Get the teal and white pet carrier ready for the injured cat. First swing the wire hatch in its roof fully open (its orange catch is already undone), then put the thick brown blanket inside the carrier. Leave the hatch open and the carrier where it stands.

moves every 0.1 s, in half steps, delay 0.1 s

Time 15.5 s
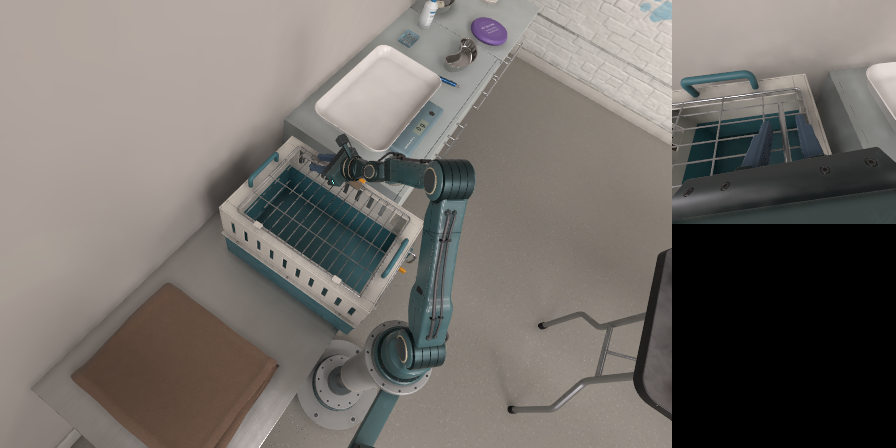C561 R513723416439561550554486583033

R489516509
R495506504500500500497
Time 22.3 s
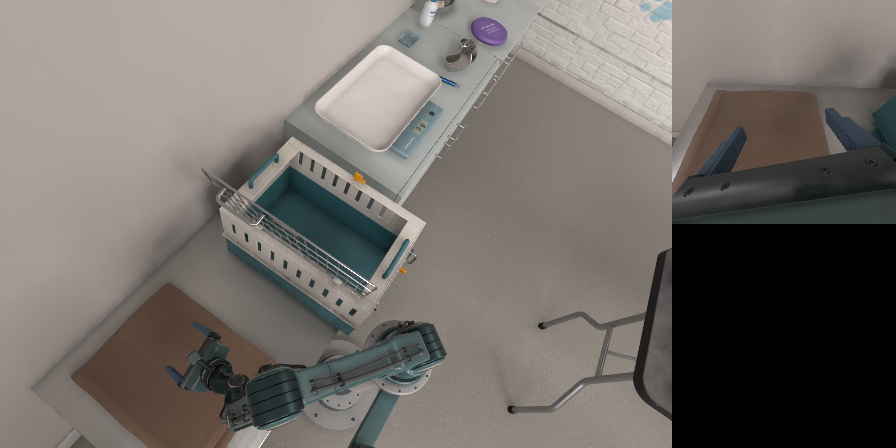C561 R436761284431557544543484589108

R483574459471502500500
R488552470480502500500
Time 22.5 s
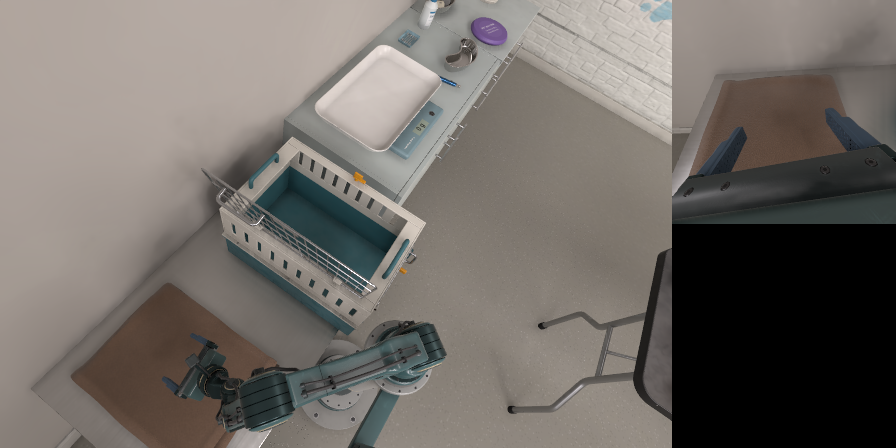C561 R433771279431562538544494590108

R495526485
hold
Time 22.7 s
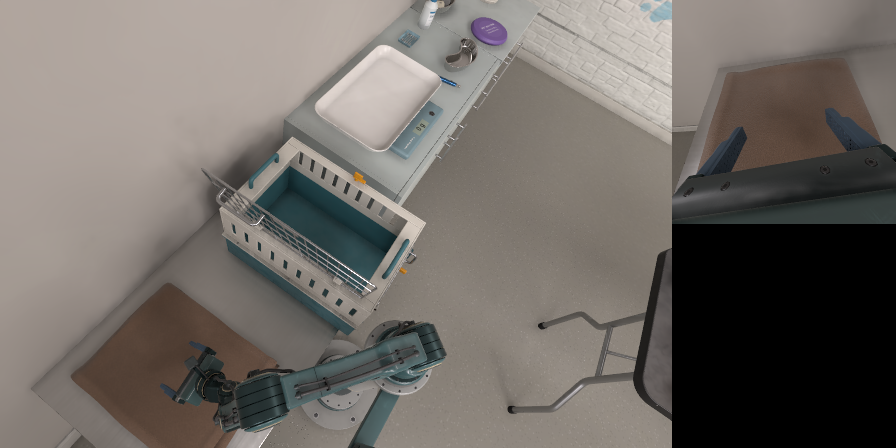C561 R432775277431564535545500589108

hold
hold
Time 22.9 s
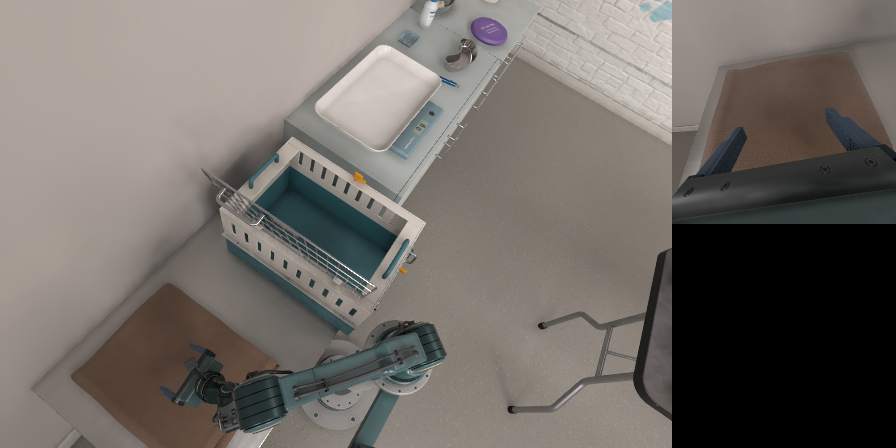C561 R432775277431564534545500590108

hold
R495518503
R491540504
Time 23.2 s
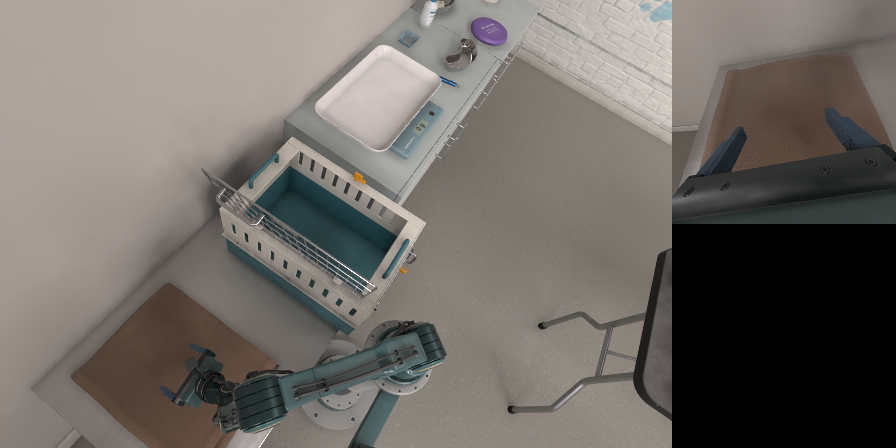C561 R432776277431564534545500590108

R487564506
R485572507
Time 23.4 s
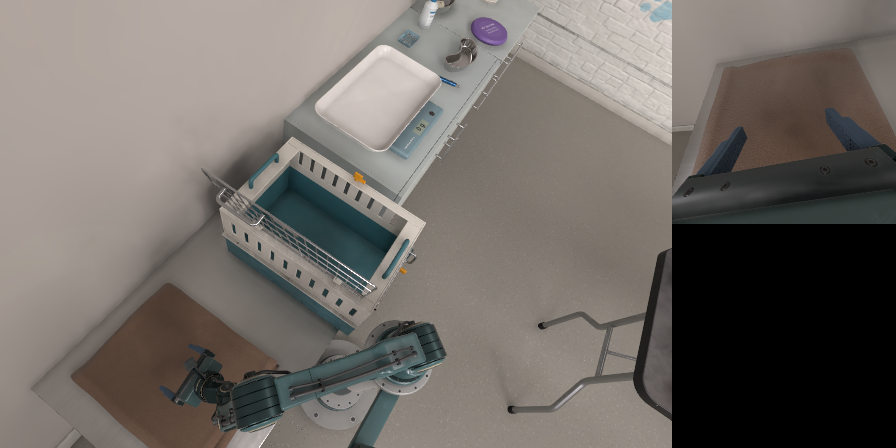C561 R431782277431564534545500590108

R487572506
R491564504
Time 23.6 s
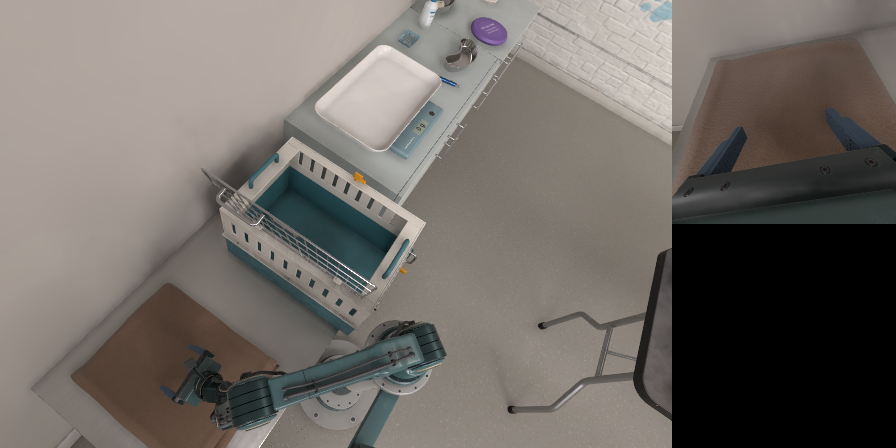C561 R429790278431564535545500589108

R496548502
R500534500499500498496
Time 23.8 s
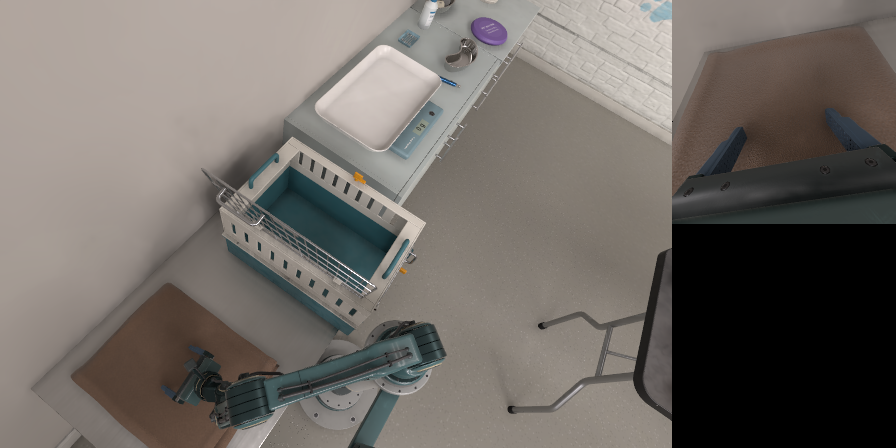C561 R429795278431564535545500589108

R500518500
R502510499500500500490
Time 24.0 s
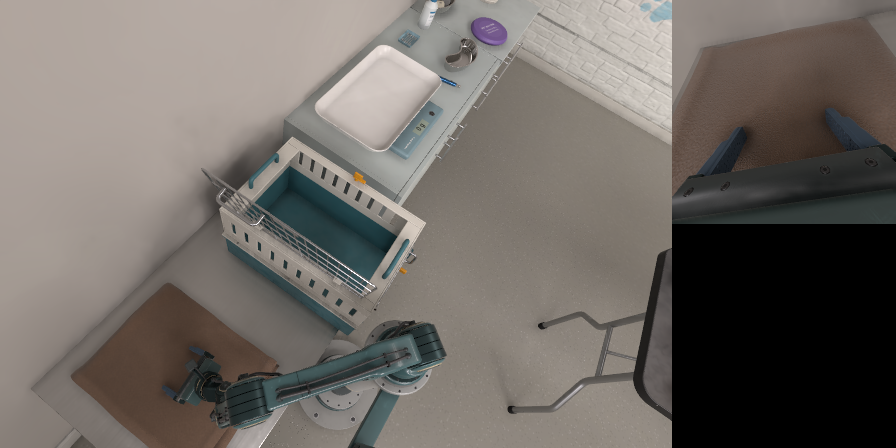C561 R429797278431564534545500589108

R502508499500500500490
R502508499499500498490
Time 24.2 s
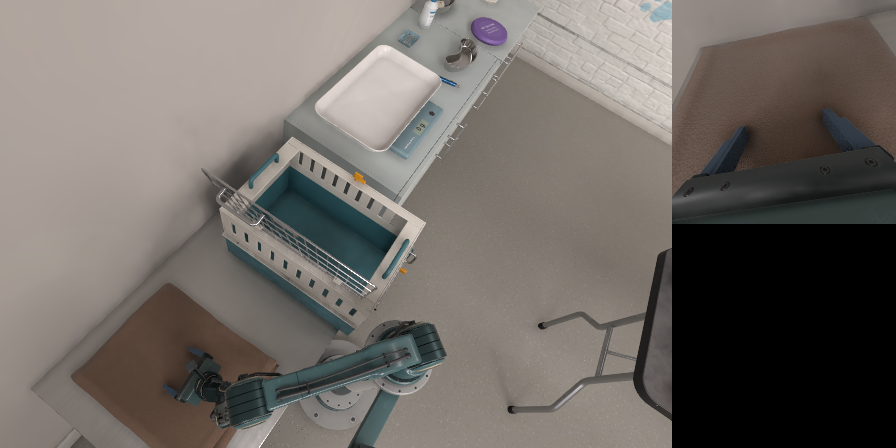C561 R429797278431563535545500589098

R502508499499500498490
R503508501499500498490
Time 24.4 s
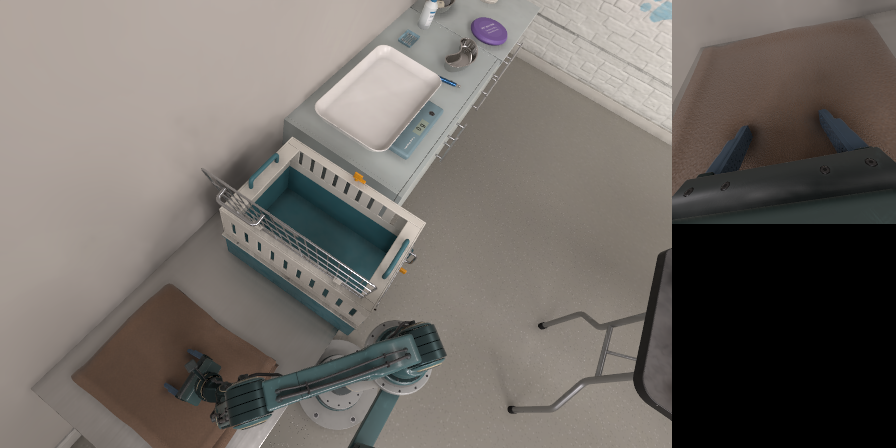C561 R429797278431564534545500590089

R503510501499500498490
R503510501499500498490
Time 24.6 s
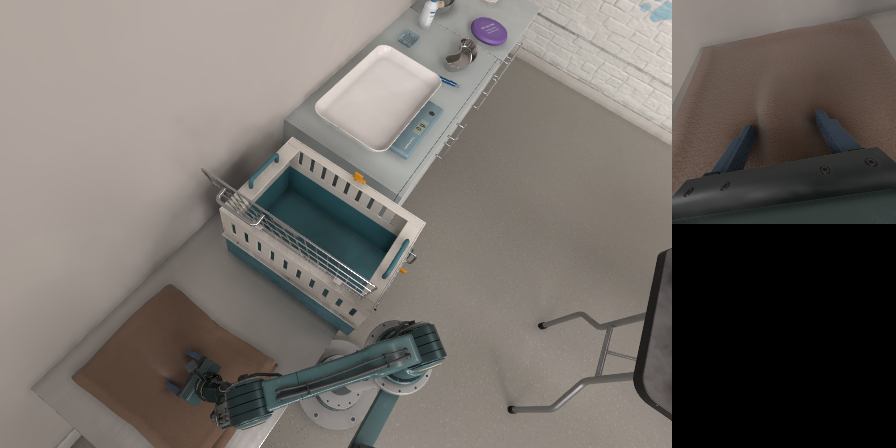C561 R429797278431564534545500590080

R503510501499500498490
R502512499499500498490
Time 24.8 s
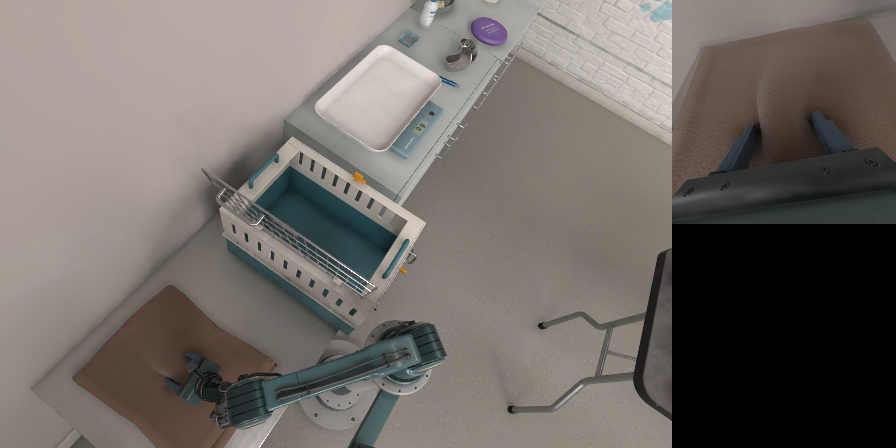C561 R429797278431563534544500590072

R502512499499500498490
R504510500499500498490
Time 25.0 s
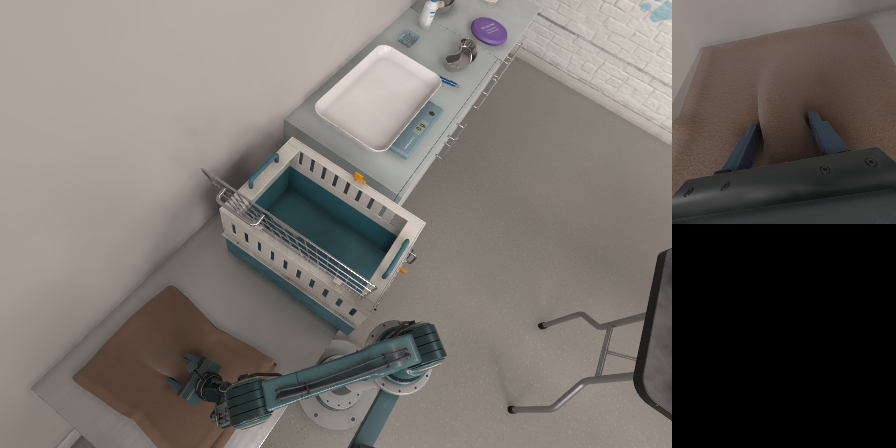C561 R428797278431563535544500590064

R504510500498500496490
R504510500498500496490
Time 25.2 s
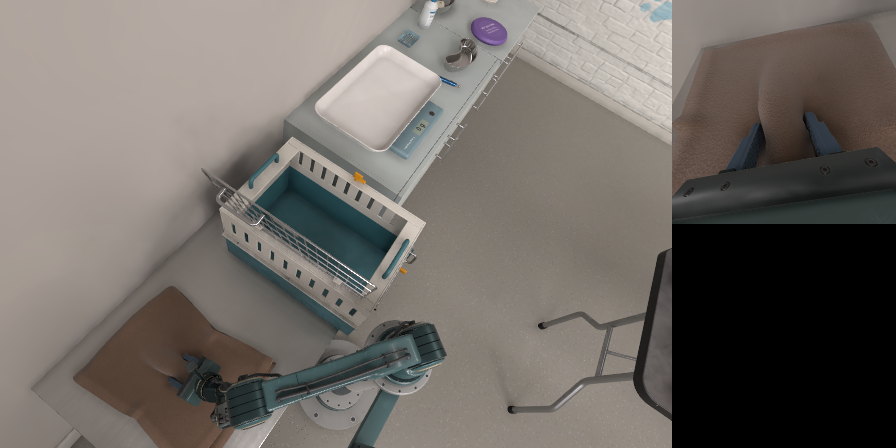C561 R428797278430563534544500590056

R504510500498500496490
R504510500499500498490
